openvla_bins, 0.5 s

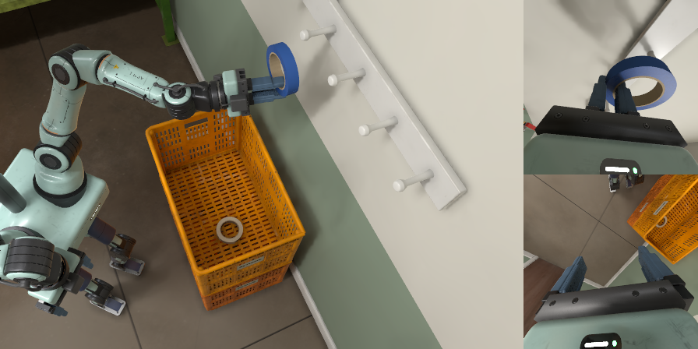R -395 235 947, -6 42 90, 35 -84 42, 94. L 41 -194 1012, 99 -14 4, -7 -69 -72, 20. Camera 2237, 6 -43 -90

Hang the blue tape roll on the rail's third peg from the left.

128 128 128 128 128 128 255 136 100 115 129 134 124 0
